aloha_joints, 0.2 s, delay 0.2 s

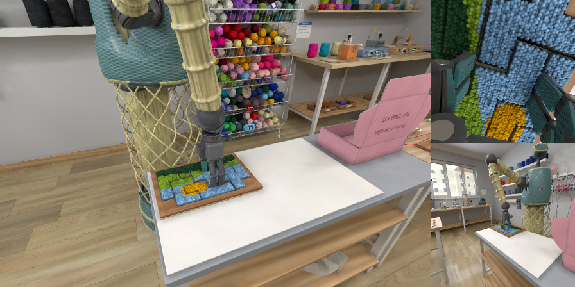R joints 119 36 -1 123 60 18 40, 493 -399 46, 0 0 -100, 75 -67 0, 78. Torso joints 759. Camera 774 -937 537, -38 77 -51, 90 44 -1
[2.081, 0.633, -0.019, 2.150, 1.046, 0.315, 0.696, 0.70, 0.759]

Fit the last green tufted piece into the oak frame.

[2.080, 0.636, -0.017, 2.151, 1.043, 0.317, 0.698, 0.83, 0.759]
